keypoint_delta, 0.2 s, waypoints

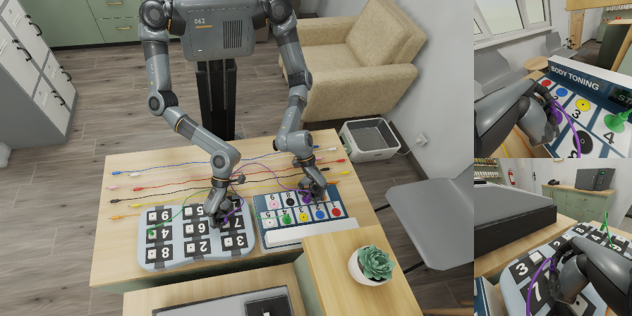R -17 862 292, 41 83 -39, -77 8 -64, 0, tips 17 34 108, 25 57 109, 6 45 63, -14 43 56. L 284 866 387, -23 87 -43, -93 -7 35, 0, tips 16 -34 108, 25 -56 109, 6 -45 63, -14 -43 56. Base. Camera 945, 2 84 54, 100 -3 0

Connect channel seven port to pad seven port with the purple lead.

R501516498501504507495504501t505523487i498478483m500500500r500500500 L502517499504502500496502504t505476486i498521484m500500501r500500500 B500500500
